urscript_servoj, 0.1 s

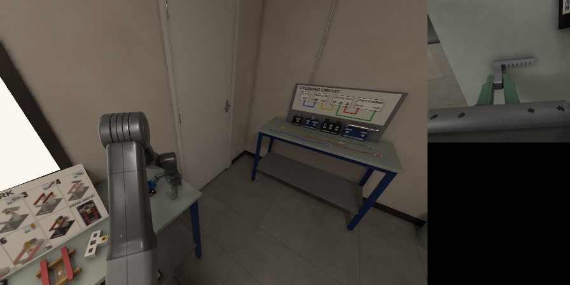R joints 31 49 82 0 49 -119, 484 -328 46, 0 0 -100, 100 -4 0, 15. Torso joints 445. Base. Camera -103 -65 712, 62 -61 -49, -70 -72 0
servoj([0.5358, 0.8571, 1.4304, 0.0025, 0.8541, -2.0704])
rq_move(220)
set_torso([0.445])
set_base([0.000, 0.000, 0.0000])

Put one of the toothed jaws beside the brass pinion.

servoj([0.5286, 0.8443, 1.4250, 0.0029, 0.8734, -2.0372])
rq_move(255)
